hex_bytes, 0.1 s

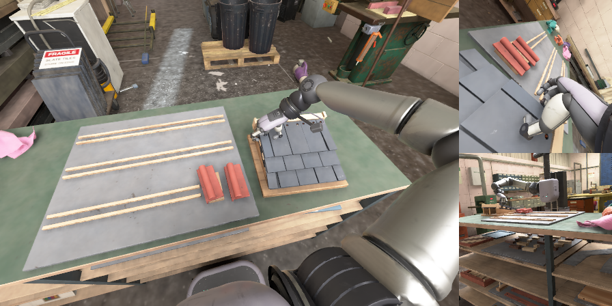R 116 432 381, -1 100 5, -99 0 -14, 30, tips 13 9 91, 13 66 92, 6 37 62, -8 34 55. Base. Head -14 53. Camera 1345, 0 80 61, 100 0 0

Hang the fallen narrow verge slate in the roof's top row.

8078037E6800800800A457FF810801800800800800800800800800800800800800800800
